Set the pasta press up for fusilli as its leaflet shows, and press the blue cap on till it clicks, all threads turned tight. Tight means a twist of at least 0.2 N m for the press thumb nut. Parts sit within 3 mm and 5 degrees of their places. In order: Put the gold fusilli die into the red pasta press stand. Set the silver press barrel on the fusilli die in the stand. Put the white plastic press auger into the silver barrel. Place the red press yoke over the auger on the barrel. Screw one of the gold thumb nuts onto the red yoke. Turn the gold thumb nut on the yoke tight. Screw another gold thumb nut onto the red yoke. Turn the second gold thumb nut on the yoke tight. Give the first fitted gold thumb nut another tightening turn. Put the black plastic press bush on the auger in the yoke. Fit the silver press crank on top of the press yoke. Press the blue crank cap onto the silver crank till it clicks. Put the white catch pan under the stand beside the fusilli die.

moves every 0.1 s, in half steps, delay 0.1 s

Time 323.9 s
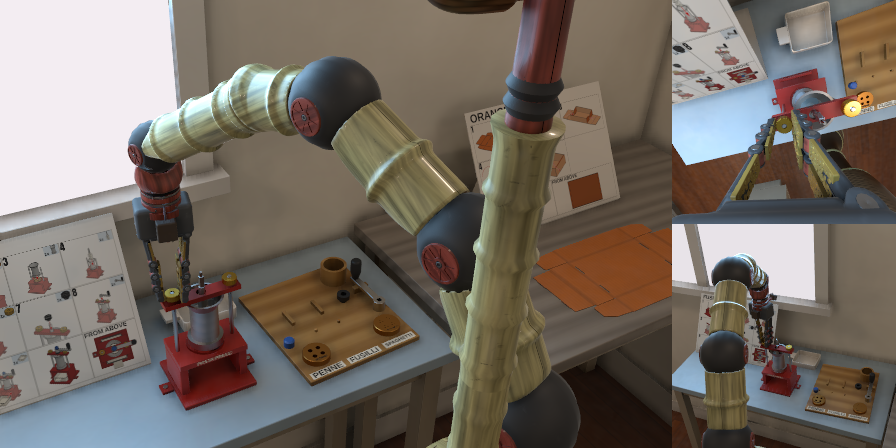C533 R432719533500600500599500512025e504601472

R504496499502620500500
R504496499502620500500
R502496500500618500500
R502496500500618500500
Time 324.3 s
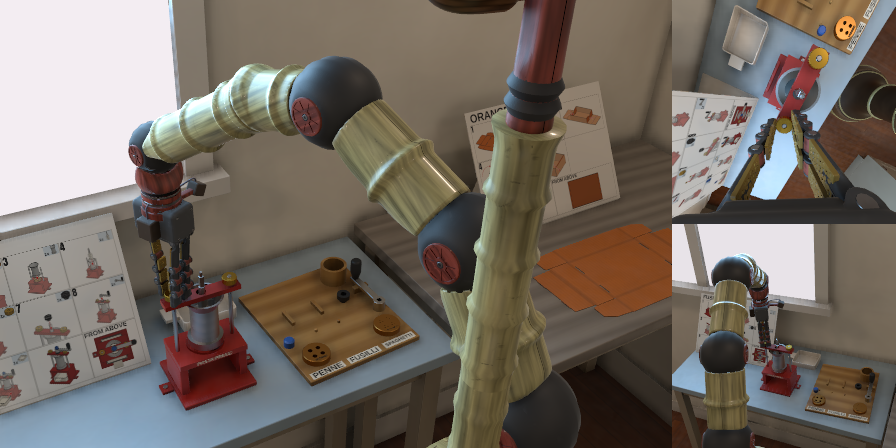C533 R433719533500600500573500431025e504601472

R502496500500620500500
R502496500500620500500
R502496500502620500500
R500496500502620501500
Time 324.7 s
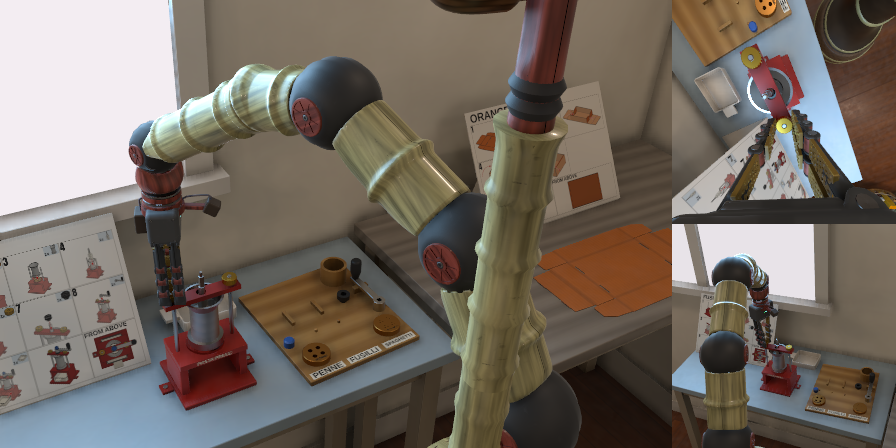C533 R433719532501600500493500400025e504601472

R500496502502620501500
R500496502502618501500
R500496502502618500500
R500496502502620500500
